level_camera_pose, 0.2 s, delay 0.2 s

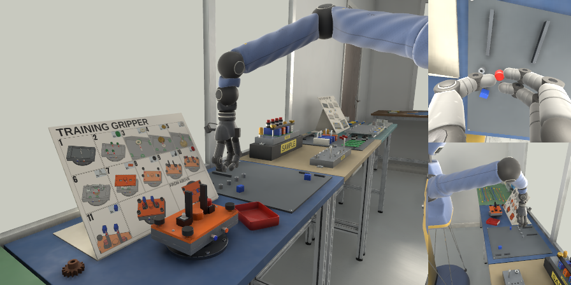R 40 288 992, -1 100 0, 51 0 86, 7, tips 0 -18 158, 15 16 160, -15 9 159. Base. Camera 342, 0 19 98, 100 1 0
R510572498499600500551500586007t500500500i500500500m500500500 B500500500

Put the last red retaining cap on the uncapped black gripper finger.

R519567477499600500581501559005t500501499i500498499
